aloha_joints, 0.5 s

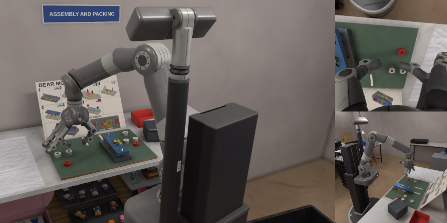R joints -2 18 14 101 -24 71 -82, 565 121 104, 0 1 -100, 19 98 1, 43, tips 0 -37 161, 30 121 161, 0 30 160, -30 121 161. Torso joints 596. Base. Camera -639 730 812, 67 -63 -38, -66 -75 6
[-0.033, 0.318, 0.238, 1.770, -0.422, 1.247, -1.432, 0.29, 0.000, -0.037, 0.161, 0.030, 0.121, 0.161, 0.000, 0.030, 0.160, -0.030, 0.121, 0.161, 0.596, 0.000, 0.000, 0.000]

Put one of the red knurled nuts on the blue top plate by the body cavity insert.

[-0.081, 0.383, 0.254, 1.769, -0.427, 1.178, -1.370, 0.26, 0.000, -0.032, 0.158, 0.030, 0.125, 0.157, 0.000, 0.031, 0.160, -0.030, 0.124, 0.158, 0.596, 0.000, 0.000, 0.000]
